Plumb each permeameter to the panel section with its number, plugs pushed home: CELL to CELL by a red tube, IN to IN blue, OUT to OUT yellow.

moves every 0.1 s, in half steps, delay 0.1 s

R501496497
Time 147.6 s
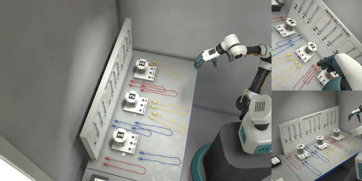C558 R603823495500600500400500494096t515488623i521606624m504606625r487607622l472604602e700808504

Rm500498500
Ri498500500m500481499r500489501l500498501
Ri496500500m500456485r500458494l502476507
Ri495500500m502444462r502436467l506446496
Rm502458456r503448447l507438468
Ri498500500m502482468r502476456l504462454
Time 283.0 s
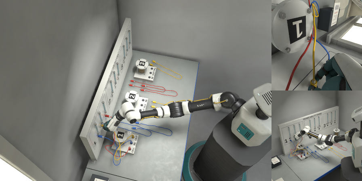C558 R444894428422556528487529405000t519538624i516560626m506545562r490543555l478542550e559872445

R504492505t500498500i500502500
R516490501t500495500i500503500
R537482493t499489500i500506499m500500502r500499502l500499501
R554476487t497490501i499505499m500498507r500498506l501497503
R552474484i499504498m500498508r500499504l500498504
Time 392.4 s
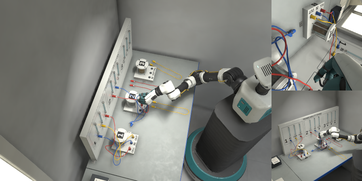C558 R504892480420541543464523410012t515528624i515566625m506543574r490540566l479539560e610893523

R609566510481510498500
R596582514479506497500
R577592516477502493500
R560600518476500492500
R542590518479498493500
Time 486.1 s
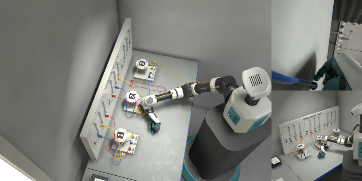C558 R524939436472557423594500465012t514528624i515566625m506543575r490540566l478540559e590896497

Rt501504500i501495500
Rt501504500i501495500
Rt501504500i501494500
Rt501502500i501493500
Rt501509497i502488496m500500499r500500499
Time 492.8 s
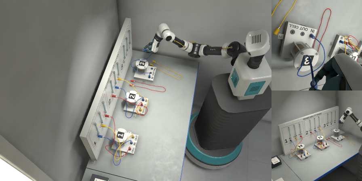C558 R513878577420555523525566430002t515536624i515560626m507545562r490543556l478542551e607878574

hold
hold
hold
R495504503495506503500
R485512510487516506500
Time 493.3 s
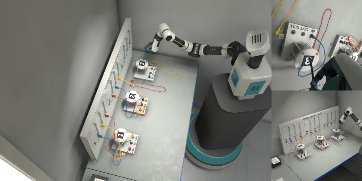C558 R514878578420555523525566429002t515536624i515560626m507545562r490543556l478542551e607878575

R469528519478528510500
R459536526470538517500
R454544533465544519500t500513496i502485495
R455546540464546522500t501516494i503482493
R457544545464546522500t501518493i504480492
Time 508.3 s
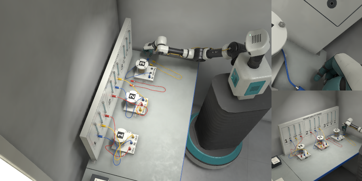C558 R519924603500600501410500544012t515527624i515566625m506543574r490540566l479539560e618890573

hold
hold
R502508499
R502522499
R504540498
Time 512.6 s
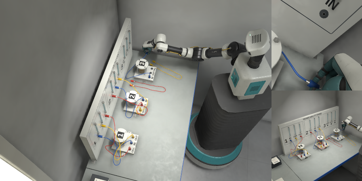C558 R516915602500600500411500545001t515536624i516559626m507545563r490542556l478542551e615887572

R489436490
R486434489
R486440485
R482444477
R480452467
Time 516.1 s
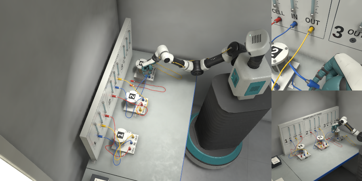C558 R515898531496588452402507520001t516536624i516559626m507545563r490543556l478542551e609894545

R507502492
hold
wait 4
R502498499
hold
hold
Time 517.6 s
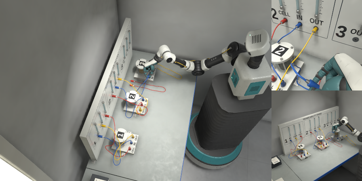C558 R519895529497587450402507518001t516536624i516559626m507545563r490543556l478542551e611896546

R555424485
R545438487
R531456490
R517476494
hold
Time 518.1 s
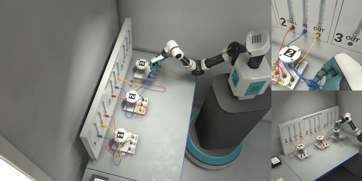C558 R530880526497587450402507518001t516536624i516559626m507545563r490543556l478542551e610895546

hold
hold
hold
B502504500
B507515502
B514530503
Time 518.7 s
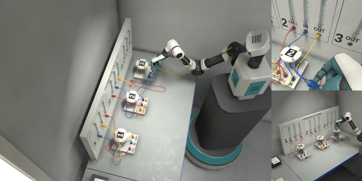C558 R530879526497587450402507518001t516536624i516559626m507545563r490543556l478542551e610895545

B519542505
R497496484 B522546505
B520542505
B514530503
B506514502
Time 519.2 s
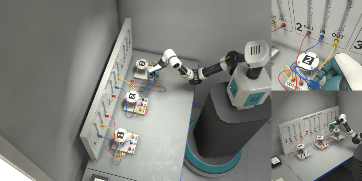C558 R523879501498587451402507516001t516536624i516559626m507545563r490543556l478542551e602895523

hold
hold
hold
hold
hold
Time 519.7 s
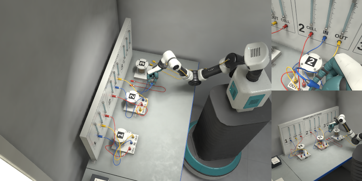C558 R523879501498586450402507516001t516536624i516559626m507545563r490543556l478542551e602895522

hold
hold
hold
hold
hold
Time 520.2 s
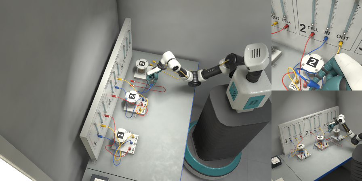C558 R522879499498587450402507516001t516536624i516559626m507545563r490543556l478542551e601895521

R515506495505492502500
R533520495510482502500
R556540495518468505500
R572554497523456507500
R579566498527446509500
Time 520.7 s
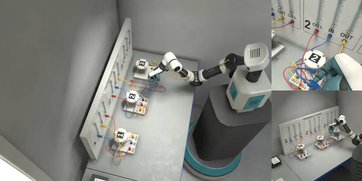C558 R527883499502589455400505506001t516536624i516559626m507545563r490543556l478542551e605898523

R578570500528442511500
R570570502526442512500
R562570504523442511500
R554572507523440511500
R547570511522440514500
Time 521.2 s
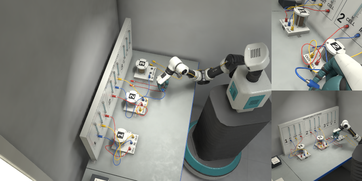C558 R545900501509597479408500462001t516536624i516559626m507545563r490543556l478542551e622905532

R540570514520438515500
R532570516517440516500
R522570518515440517500
R512568521512440516500
R498564523510444517500
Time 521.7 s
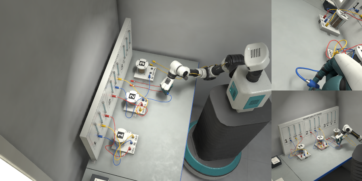C558 R553918505502600498437499422001t516536624i516559626m507545563r490543556l478542551e634905541

R483556524508450516500
R459542522505466511500
R439528521503480507500
R425516519502490504500
R421512520
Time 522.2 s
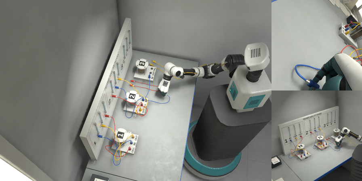C558 R546931511492600502468500405001t516536624i516559626m507545563r490543556l478542551e631904542

R418508519
R423510519
R433510517
R448510512
R463510507
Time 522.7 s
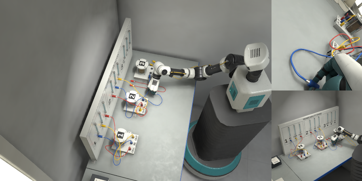C558 R528934516491600502470500405001t516536624i516559626m507545563r490543556l478542551e614899535

R474510506
R482510504
R489506501
R496500500
hold
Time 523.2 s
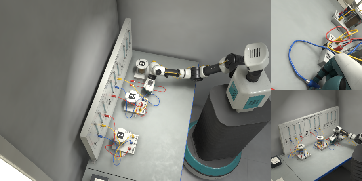C558 R521938518491600503470500405001t516536624i516559626m507545563r490543556l478542551e607896532

hold
hold
Rt502521492i504478491
Rt500507498i501492498
Rt500499500i500501500
Rt500497500i499503500
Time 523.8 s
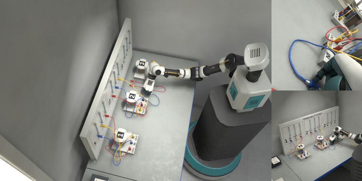C558 R520938518491600503470500405002t515535625i516560626m507545563r490543556l478542551e607896532

Rt500496500i499505500
Rt500491499i499510499m500499505r500498503l500499501
Rt500491499i499510499m500499504r500499503l501498505
Rt500494500i500507500m500499508r500498507l500499504
R501494497t500499500i500500501r500500504l500499503
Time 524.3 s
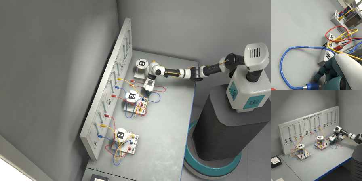C558 R520938518491600503470500405017t515525624i515570625m507544567r490542559l478540554e607896532

R501484497i500497500m499500506r500500504l500500502
R504466498m499500502r500500502
R504444498t500501500m500500502r500500502l501500502
R504428498i500499500m500500502r500500502
R504432498l500500502
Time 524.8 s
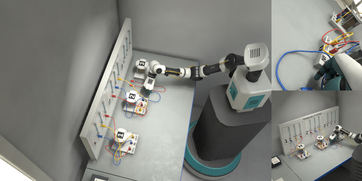C558 R521931518491600503470500405015t515525624i515568625m506543573r490541564l478540557e607896533

R502448499r500499501l500500502
R502472499r500499501
hold
hold
hold
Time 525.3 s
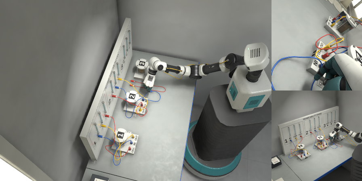C558 R521923518491600503470500405015t515525624i515568625m506543574r490540566l478539559e606894535

hold
hold
hold
hold
hold
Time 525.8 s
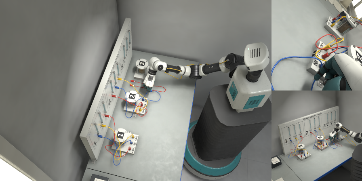C558 R521923518491600503470500405015t515525624i515568625m506543574r490540566l478540559e606894535

R506488499502498508500t500502500i500498500
R512482501502496519500t500506499i501494499m500501499
R519476507503490534500t499500500i500499500m500501500
R526476512505486547500t500510498i501490498m500500499r500500499l501500499
R530480512506482555500t500498501i500502501m500500501r500500501l501500500
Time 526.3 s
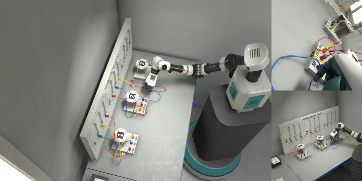C558 R522920519476597504474497403011t515528624i516565625m506544574r490540566l478540559e611896539

R534488510508480558500r500500501
R534500510509478560500t500495501i499505501r500500501
R532514511511478559500
R528526513511480555500
R526532512508482549500
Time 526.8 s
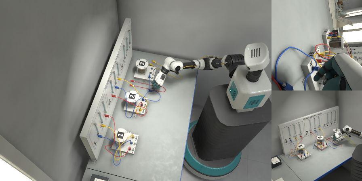C558 R528920522434575502493497400012t515527624i515566625m506544574r490540567l479539559e634896557

R520530508507486537500
R512522506505492524500
R505510502502496513500
hold
hold
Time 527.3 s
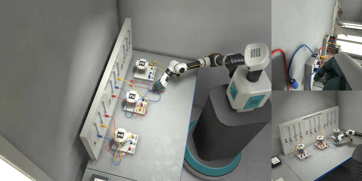C558 R531925524418557499501500400012t515527624i515566625m506544574r490540567l479539559e646894563

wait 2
R495508498
R486520498500498500500
R477538498500496500500
R475546499502496499500
R479548499
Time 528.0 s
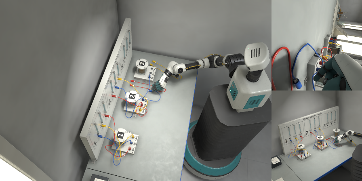C558 R528928524418557498503500400012t515527624i515566625m506544574r490540567l479539559e644896560

R489540496500498500500
R496528497
R501516497
R502506499
hold
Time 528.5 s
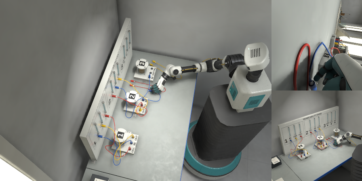C558 R525938524418557496504500400012t515527624i515566625m506544575r490540567l479539559e641900554

hold
hold
Rt500505500i500495500
hold
Rt500505500i501495500
Rt500504500i501494500
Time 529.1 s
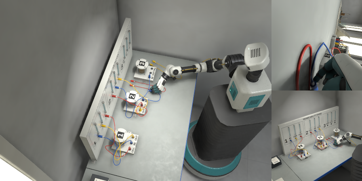C558 R525938524418557497504500400006t515531624i515562626m506544574r490540567l479539559e641900554

Rt500504500i501495500
Rt500500499i500499500
Rt501512497i502488496m500500498r500500498l500500499
Rt502523492i504477491m500500497r500500497l500500497
Rt503530488i505471486m500500497
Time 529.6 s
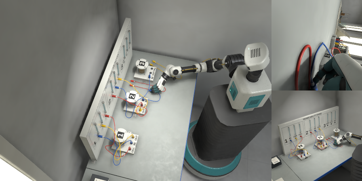C558 R525938524418557497504500400003t515533624i516559626m506544574r490540566l479540559e641900554

Rm500500497r500500497
Rm500500497r500500497l501501498
Rm500500497l501501498
Ri505471486m500500497r500500497l501501498
Rm500500497r500500497l500500498
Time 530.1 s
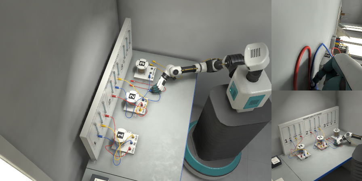C558 R525938524418557497504500400001t513535624i517558626m506544569r490540561l479540555e641900554

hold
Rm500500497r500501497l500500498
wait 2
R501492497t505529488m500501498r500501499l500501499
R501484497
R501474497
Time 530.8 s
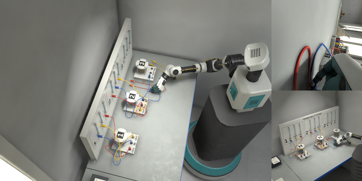C558 R525938524418557497504500400001t513535624i516558626m506544564r490541557l479541552e641900554

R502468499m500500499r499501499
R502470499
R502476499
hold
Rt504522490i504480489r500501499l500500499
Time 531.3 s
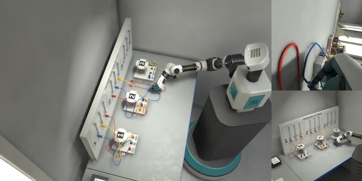C558 R525933524418557497504500400000t514541622i517550623m507545563r490542556l478542551e641898556

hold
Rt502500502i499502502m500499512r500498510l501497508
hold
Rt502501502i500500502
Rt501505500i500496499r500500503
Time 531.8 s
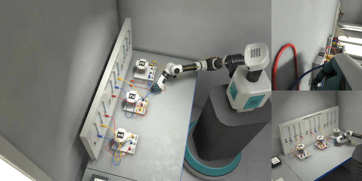C558 R525932524418557497504500400000t514540624i516553625m507543572r490540563l479539557e641898557

Rt501501500i500501500
Rt501485499i498515499
hold
Ri499512500
hold
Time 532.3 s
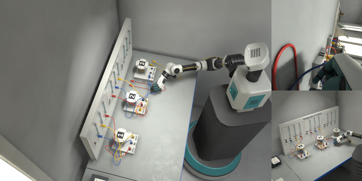C558 R525932524418557497504500400007t515531625i515563625m507544575r490540566l479539559e641898557

hold
hold
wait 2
R501486497
R501474497
R502454499
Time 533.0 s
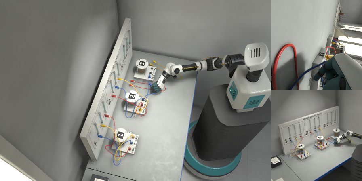C558 R525932524418557497504500400015t515526624i515567626m507544575r490540566l479539559e641898557

R502440499
R501442497
R501454497
R501474497
hold
